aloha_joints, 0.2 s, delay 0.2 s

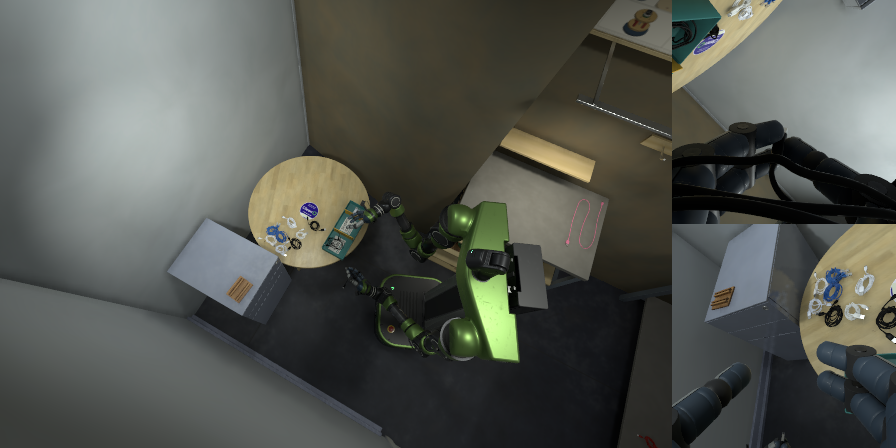R joints 40 -2 137 82 -90 96, 494 -302 433, 79 21 -57, -16 -84 -52, 46, tips 0 -32 146, 12 31 146, -12 31 147. L joints -51 -7 75 -138 -64 12, 471 -109 197, 76 -64 3, 46 58 67, 0, tips 0 7 144, 12 -9 146, -12 -9 147. Torso joints 462. Base. Camera 518 307 1984, 3 -36 -93, -99 -11 1
[-0.882, -0.123, 1.307, -2.407, -1.124, 0.212, 0.00, 0.000, 0.007, 0.144, 0.012, -0.009, 0.146, -0.012, -0.009, 0.147, 0.692, -0.034, 2.397, 1.428, -1.575, 1.681, 0.36, 0.000, -0.032, 0.146, 0.012, 0.031, 0.146, -0.012, 0.031, 0.147, 0.462, 0.000, 0.000, 0.000]

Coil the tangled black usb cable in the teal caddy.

[-0.882, -0.122, 1.306, -2.406, -1.123, 0.212, 0.00, 0.000, -0.009, 0.136, 0.012, 0.004, 0.140, -0.012, 0.007, 0.140, 0.692, -0.033, 2.395, 1.428, -1.575, 1.680, 0.36, 0.000, -0.032, 0.146, 0.012, 0.031, 0.147, -0.012, 0.031, 0.147, 0.462, 0.001, -0.001, -0.004]
